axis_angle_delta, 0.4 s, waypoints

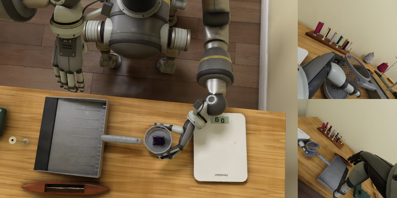R 523 -70 331, 0 0 -100, 100 0 0, 81, tips 13 -10 103, 18 89 104, 3 90 105, -11 90 102, -24 88 86. L 659 130 80, 16 -97 -21, -99 -16 0, 79, tips 12 7 104, 18 -86 105, 3 -82 105, -11 -82 102, -23 -81 90. Camera 714 98 1022, -19 -1 -98, -9 100 1

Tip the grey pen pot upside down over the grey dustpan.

right position: 0.0 0.0 0.0
left position: 0.7 -2.2 6.4; rotation: 0.02 -0.36 0.93 0.3; gripper: 6.3; thumb: 0.0 -2.1 0.3; index: 0.0 0.9 0.2; middle: 0.0 0.6 0.0; ring: 0.0 0.4 0.1; little: 0.0 -0.1 0.0
